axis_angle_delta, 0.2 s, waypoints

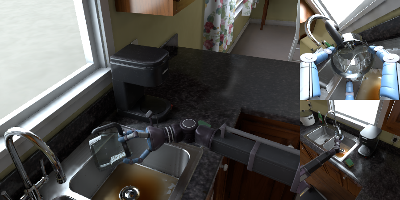R -18 848 1053, -63 77 -5, 37 25 -89, 91, tips 0 -49 146, 48 31 147, -49 26 147. Camera -589 401 1705, 73 41 -55, 46 -89 -6

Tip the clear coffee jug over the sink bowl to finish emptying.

position: 0.0 -0.1 0.3; rotation: 0.73 0.68 0.00 0.7; gripper: 7.7; thumb: 0.0 3.6 -1.1; index: -4.9 -3.1 -2.1; middle: 5.1 -2.7 -2.1
